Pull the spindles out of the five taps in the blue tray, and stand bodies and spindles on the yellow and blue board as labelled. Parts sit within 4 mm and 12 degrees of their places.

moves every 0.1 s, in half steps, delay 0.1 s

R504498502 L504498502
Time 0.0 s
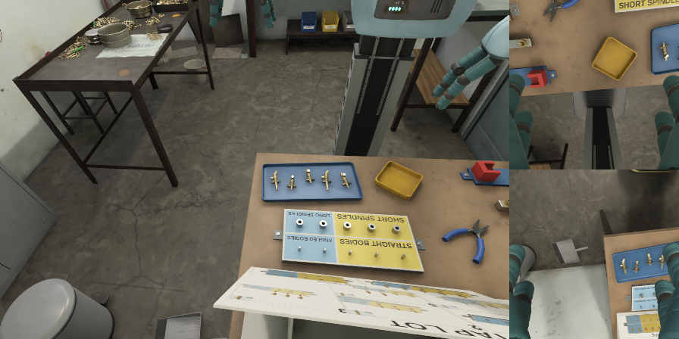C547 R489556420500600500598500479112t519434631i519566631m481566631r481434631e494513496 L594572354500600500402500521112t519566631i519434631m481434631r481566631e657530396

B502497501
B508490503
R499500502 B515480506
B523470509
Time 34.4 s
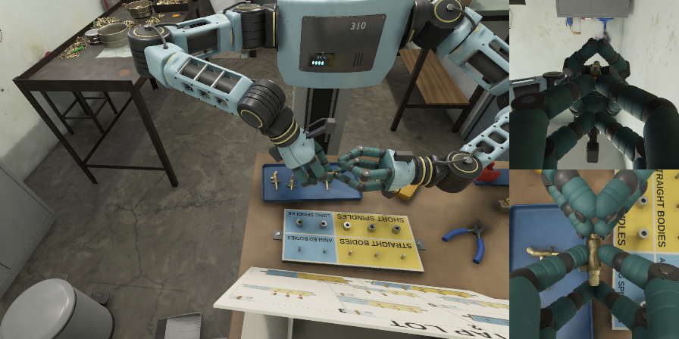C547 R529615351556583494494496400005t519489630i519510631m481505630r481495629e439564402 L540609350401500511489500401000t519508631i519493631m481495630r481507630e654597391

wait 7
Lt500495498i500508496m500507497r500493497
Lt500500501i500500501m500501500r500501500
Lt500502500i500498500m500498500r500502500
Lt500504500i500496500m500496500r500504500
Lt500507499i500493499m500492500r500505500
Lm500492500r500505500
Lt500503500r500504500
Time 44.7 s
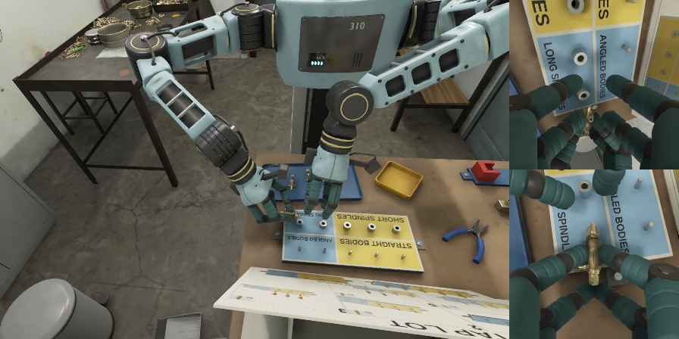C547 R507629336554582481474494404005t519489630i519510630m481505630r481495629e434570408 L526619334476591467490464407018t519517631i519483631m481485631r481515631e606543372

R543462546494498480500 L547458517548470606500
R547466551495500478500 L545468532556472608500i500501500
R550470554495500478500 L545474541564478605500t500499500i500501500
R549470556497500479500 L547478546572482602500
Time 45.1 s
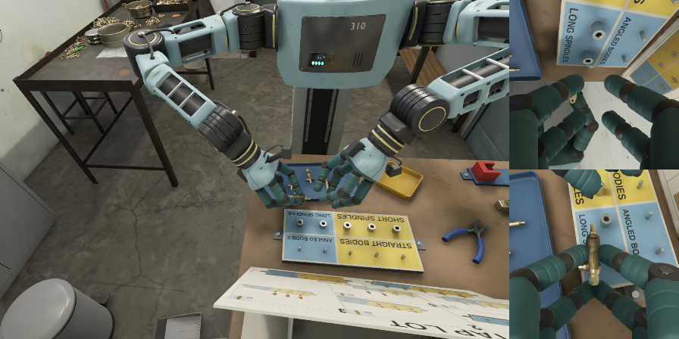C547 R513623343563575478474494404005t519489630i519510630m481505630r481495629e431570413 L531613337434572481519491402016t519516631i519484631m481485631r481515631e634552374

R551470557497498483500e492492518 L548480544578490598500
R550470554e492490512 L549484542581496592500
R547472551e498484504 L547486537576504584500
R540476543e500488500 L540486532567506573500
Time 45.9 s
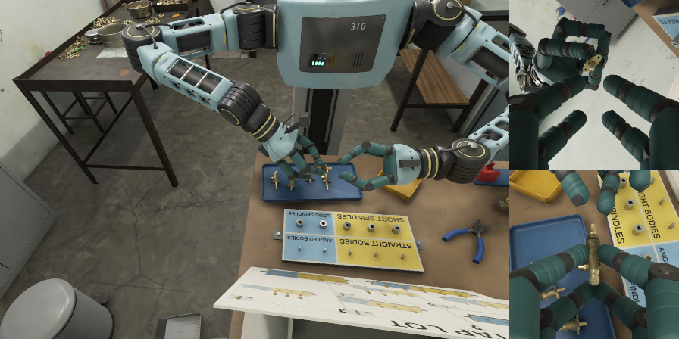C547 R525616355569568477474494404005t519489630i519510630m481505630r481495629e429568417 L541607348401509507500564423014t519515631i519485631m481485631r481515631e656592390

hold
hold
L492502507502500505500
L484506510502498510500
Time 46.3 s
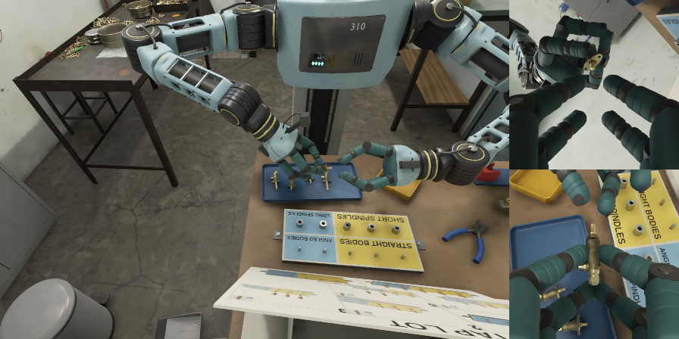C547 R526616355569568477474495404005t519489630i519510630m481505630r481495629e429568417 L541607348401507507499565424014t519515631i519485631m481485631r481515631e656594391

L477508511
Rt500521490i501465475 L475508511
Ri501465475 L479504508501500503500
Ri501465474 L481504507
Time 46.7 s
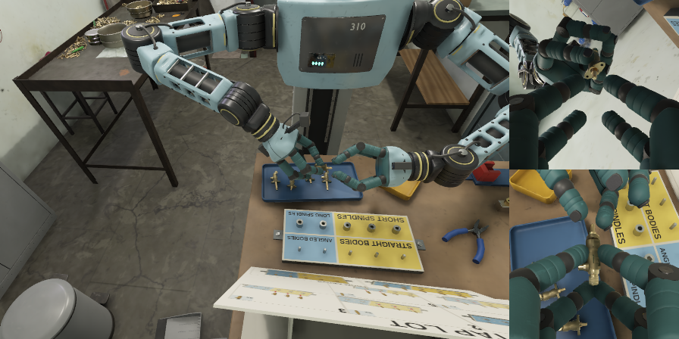C547 R525616355569568477474495404005t519489630i519510630m481505630r481495629e429568417 L538608350400503506497565424014t519515631i519485631m481485631r481515631e655597391

Rt499522489i501465475
Ri501465475
Ri501466475
Ri501466475 Lt500494500i500505500m500506500r500495500
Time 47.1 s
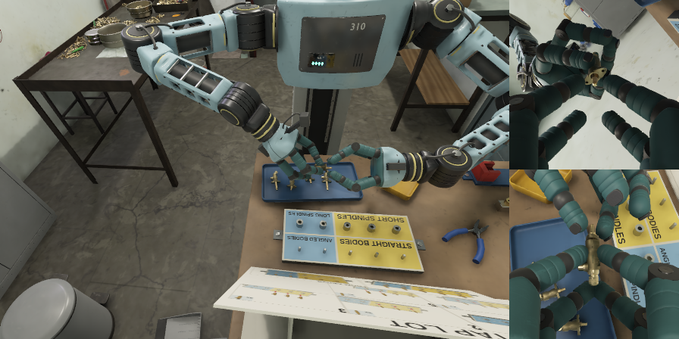C547 R525616355569568477474495404005t518489630i519510630m481505630r481495629e429568417 L536608350400503507497566425014t519515631i519485631m481485631r481515631e653598390

Ri501466475
Lt500494500i500505500
Lt500494500i500505500m500506500r500495500
Lt500494500i500505500m500506500r500495500
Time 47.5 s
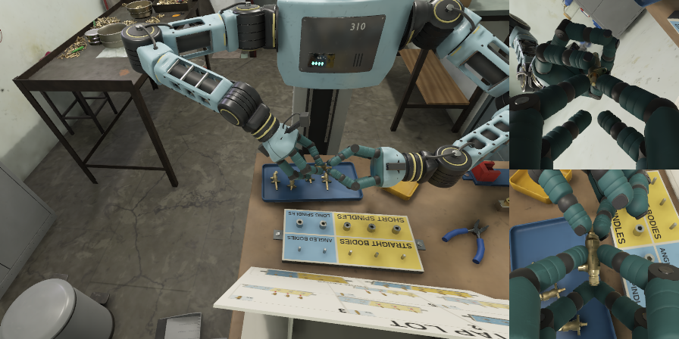C547 R525616355569568477474495404005t518489630i519509630m481505630r481495629e429568417 L536609350400503507497566425004t519509631i519489631m481491631r481511631e653598390

Lt500499500i500503500r500495500
Lt500497499m500502499r500499500
Lt500494497i500508496m500506497r500494497
Lt500490495i500513493m500512493r500489494
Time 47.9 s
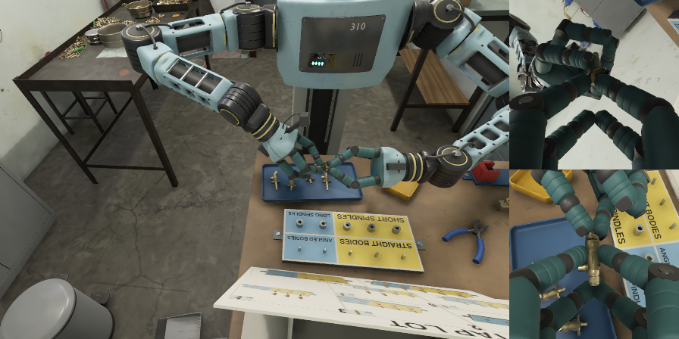C547 R525616355569568477474495404005t518489630i519509630m481505630r481495629e429568417 L536608350400503507497566425001t519508632i519490632m481494632r481508632e653598390

Lt500488494i500516492m500514492r500486493
hold
hold
hold
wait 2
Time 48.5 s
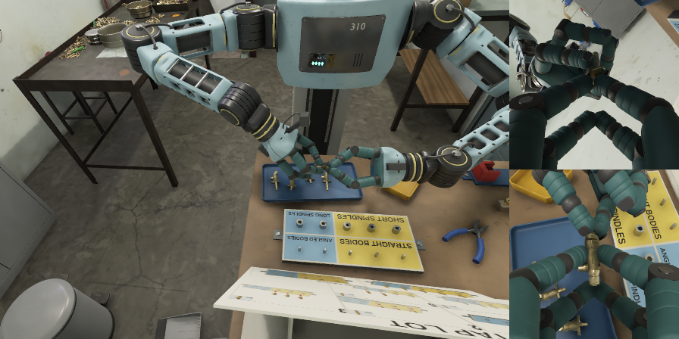C547 R525616355569568478474495404005t518488630i519509630m481505630r481495629e429568417 L536609350400503507497565425000t518507631i519492631m481495630r481507630e653598390

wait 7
L504498502
L508496502
Rt501523488i500466476 L516494499
L521494497
L524494496
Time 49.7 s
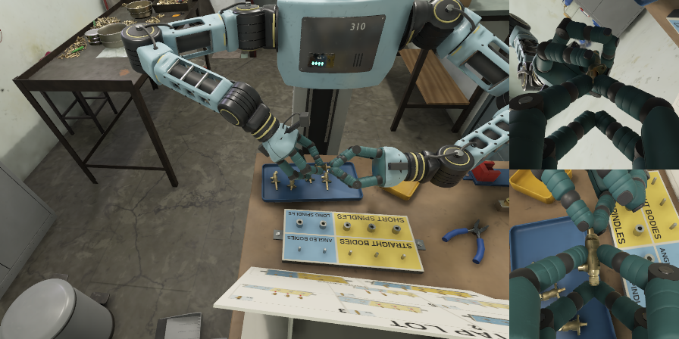C547 R525616355569568478474495404005t518489630i519509630m481505630r481495629e429568417 L537608350400503507497566425000t518506631i519492631m481495630r481507630e654597390

L523494498
hold
Lt500491496i500512495m500511495r500489495
L504498502t500494498i500508497m500507497r500494497
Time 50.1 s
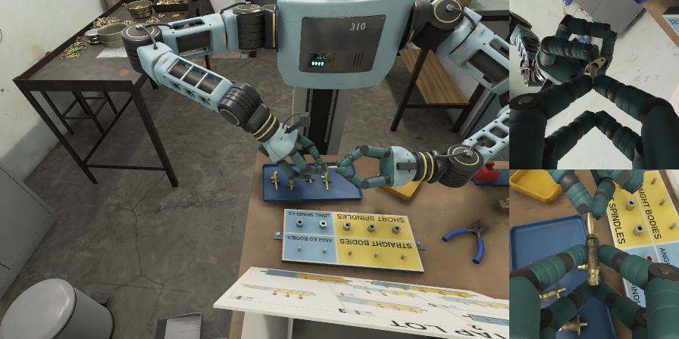C547 R525616355569568477474495404005t519489630i519509630m481505630r481495629e429568417 L540607349400503507497566425000t518506631i519492631m481495630r481507630e656596391

Lt500495498i500507497m500505498r500495498
hold
hold
L515498500496500498500
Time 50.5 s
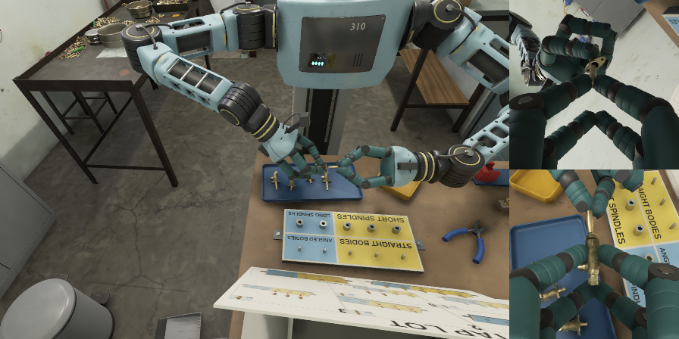C547 R525616355569568477474495404005t519489630i519509630m481505630r481495629e429568417 L541607349400503507497566425000t518507631i519491631m481495631r481507631e656596392

R502498501497500501500 L532498497494500493500
R511496490484494510500 L556500489485502480500
R524494476466486522500 L576500478476506462500
R543490456439474540500 L588504468467510447500
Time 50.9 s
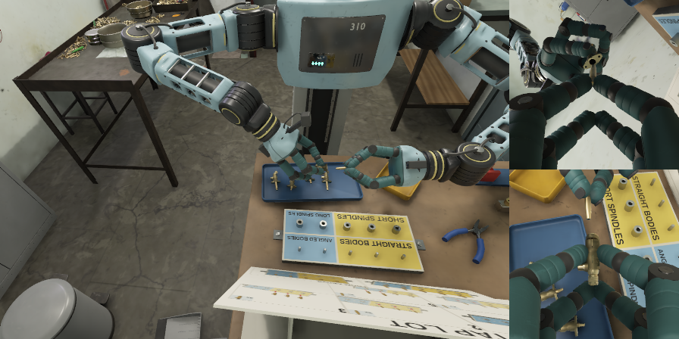C547 R526616355568569476475491404005t519489630i519509630m481505630r481495629e430568417 L546607348401509507500562422000t518507631i519491631m481495631r481507631e658594393

R557488438418464557500 L593504457461512438500t500494497i500509496m500507497r500493497
R569486426407456572500 L593506453457516431500t500493497i500511495m500509496r500492496
R575484420405452582500 L593506451456518429500t500492496i500512494m500510495r500490495
R576482416410450590500 L592508450459522428500t500491496i500513494m500511494r500489495
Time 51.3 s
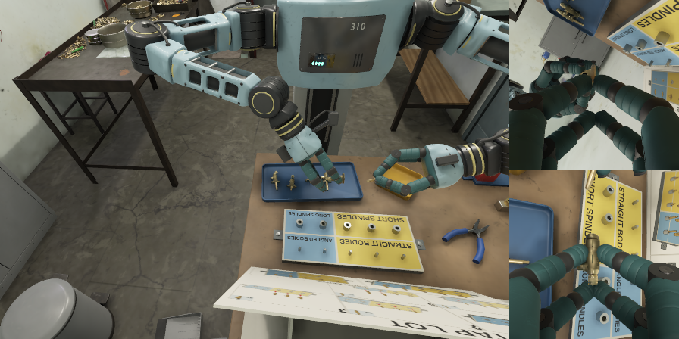C547 R534615345553574459503450414005t519489630i519509630m481505630r481495629e437563406 L560609342409541509511543410000t518506631i519491631m481495631r481507631e662583393

R578482417415450597500 L592506450461526427500t500490495i500515493m500513493r500488494
R578482417423450605500e657432414 L590506449464530426500r500487494
R577482419429452610500e676430430 L590506449466532425500
R579490420439454617500 L589508451468536426500
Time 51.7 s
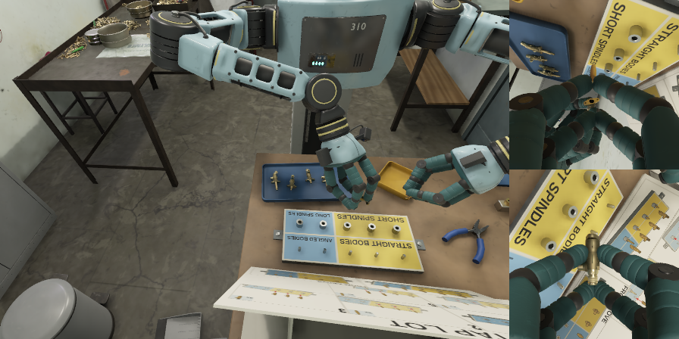C547 R546613331529572437555434449005t519489630i519509630m481505630r481495629e456554390 L574611334432573508509519402000t518506631i519491631m481496630r481507630e661575390

R581500425446458621500i500467477 L585508454472536427500
R584510429457464617500 L573506461478532437500
R584518433466470606500 L556504469484526449500
R574524444477480578500 L535502481489518466500
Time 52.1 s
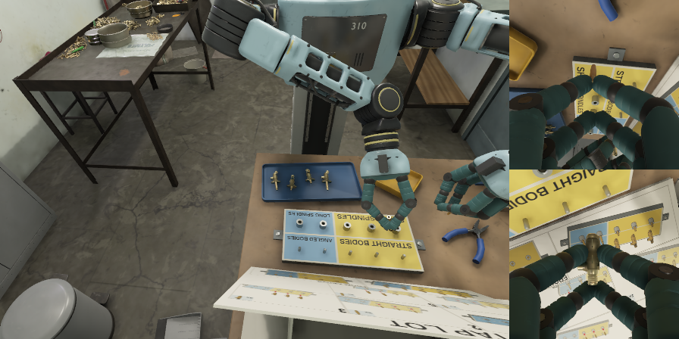C547 R558614318502562422594473481005t519489630i519509630m481505630r481495629e487546383 L588613327463593506495504400000t518506631i519491631m481496630r481507630e656569385

R559532459487488547500 L516500490494510480500
R536540475
R518546489e531550495 Lt500494498i500511495m500509496r500492496
R506544496498498504500e510548492 Lt500496499i500507497m500505498r500495498
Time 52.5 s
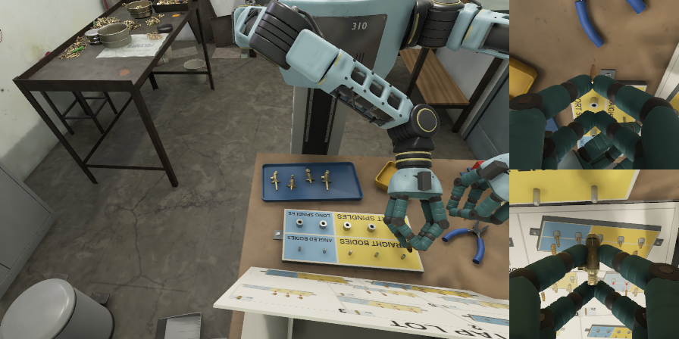C547 R566619311491555417599498488005t519489630i519509630m481505630r481495629e507552383 L592614325474597505489502401000t518506631i519491631m481496630r481507630e653567382

R500536500e500542491
R497522501e496528494
R497510503
hold
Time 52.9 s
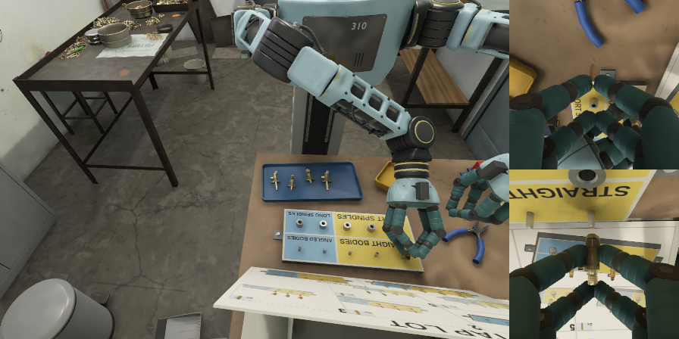C547 R567624310491555417599499489005t519489630i519509630m481505630r481495629e509558381 L592614324475597505489502401000t518507632i519491631m481495631r481507631e653567382

R498500504
hold
hold
hold
hold
R497498503 L497498503
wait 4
R498500504
R497502505497502503500
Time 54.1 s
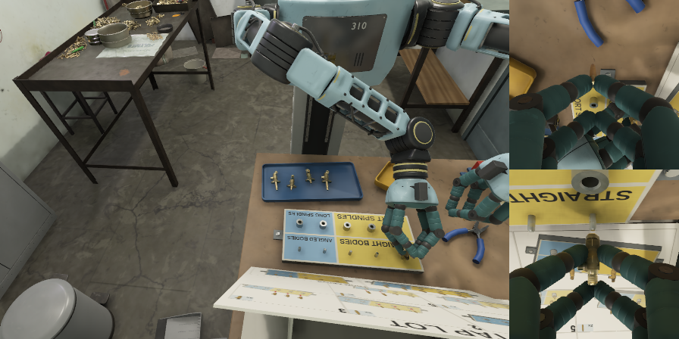C547 R567625310491555417599499489005t519489630i519509630m481505630r481495629e508558381 L592614325475597505489502401000t518507632i519491631m481495631r481507631e653567382

R499506506
R500508504
R498508504
R498508504
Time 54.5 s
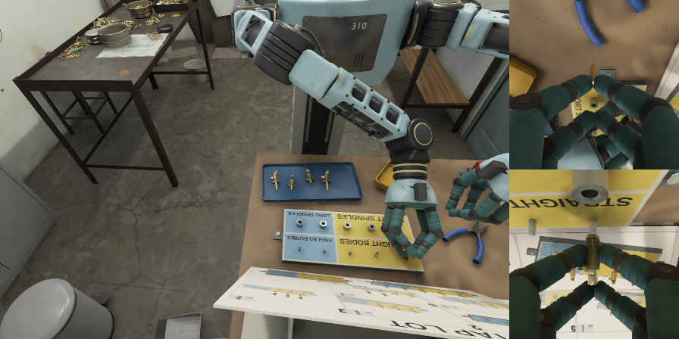C547 R567626311490554416599500488005t519489630i519509630m481505630r481495629e509559381 L592614325475597505489502401000t518507632i519491631m481495631r481507631e653567382

R498510504
R498512504
R499512502
R499512502
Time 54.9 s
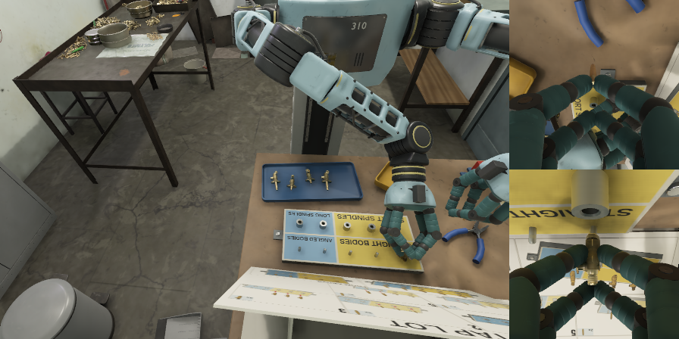C547 R567628311490554416599500488005t519489630i519509630m481505630r481495629e510560381 L592614325475597505489502401000t518507632i519491631m481495631r481507631e653567382

R499510502
hold
hold
R497500503t500523487i500467478
